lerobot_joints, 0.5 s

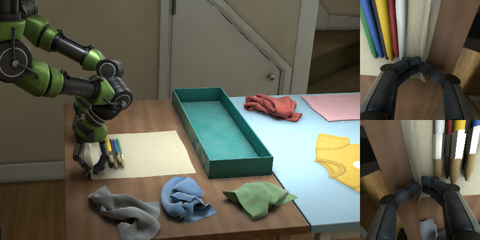R joints -29 -14 83 19 -105 28, 232 -94 17, 0 0 -100, 100 0 0, 3, tips 0 -11 145, 12 10 146, -12 10 146. L joints -25 -15 84 16 -105 24, 233 118 14, 0 0 -100, -100 -1 0, 0, tips 0 6 141, 12 -7 144, -12 -7 144. Torso joints 787. Base. Camera 193 -1543 788, 18 90 -39, 98 -18 4
{"right_j1.pos": -29.5, "right_j2.pos": -13.5, "right_j3.pos": 82.8, "right_j4.pos": 19.3, "right_j5.pos": -104.8, "right_j6.pos": 28.3, "right_grip.pos": 3, "right_thumb_x.pos": 0.0, "right_thumb_y.pos": -10.5, "right_thumb_z.pos": 144.9, "right_index_x.pos": 11.5, "right_index_y.pos": 10.0, "right_index_z.pos": 146.2, "right_middle_x.pos": -11.5, "right_middle_y.pos": 10.1, "right_middle_z.pos": 146.0, "left_j1.pos": -24.8, "left_j2.pos": -14.9, "left_j3.pos": 83.6, "left_j4.pos": 16.4, "left_j5.pos": -105.2, "left_j6.pos": 24.2, "left_grip.pos": 0, "left_thumb_x.pos": 0.0, "left_thumb_y.pos": 6.1, "left_thumb_z.pos": 141.5, "left_index_x.pos": 11.5, "left_index_y.pos": -6.8, "left_index_z.pos": 143.8, "left_middle_x.pos": -11.5, "left_middle_y.pos": -7.0, "left_middle_z.pos": 143.9, "t1.pos": 787.3, "forward.pos": 0.0, "left.pos": 0.0, "turn_left.pos": 0.0}

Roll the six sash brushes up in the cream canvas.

{"right_j1.pos": -29.2, "right_j2.pos": -13.2, "right_j3.pos": 82.4, "right_j4.pos": 19.0, "right_j5.pos": -104.6, "right_j6.pos": 28.0, "right_grip.pos": 0, "right_thumb_x.pos": 0.0, "right_thumb_y.pos": -3.6, "right_thumb_z.pos": 145.3, "right_index_x.pos": 11.5, "right_index_y.pos": 1.2, "right_index_z.pos": 146.9, "right_middle_x.pos": -11.5, "right_middle_y.pos": 1.4, "right_middle_z.pos": 146.8, "left_j1.pos": -24.6, "left_j2.pos": -14.7, "left_j3.pos": 83.5, "left_j4.pos": 16.3, "left_j5.pos": -105.3, "left_j6.pos": 24.0, "left_grip.pos": 0, "left_thumb_x.pos": 0.0, "left_thumb_y.pos": 1.6, "left_thumb_z.pos": 140.6, "left_index_x.pos": 11.5, "left_index_y.pos": -2.5, "left_index_z.pos": 142.8, "left_middle_x.pos": -11.5, "left_middle_y.pos": -1.8, "left_middle_z.pos": 143.1, "t1.pos": 787.1, "forward.pos": 0.0, "left.pos": -0.1, "turn_left.pos": 0.0}
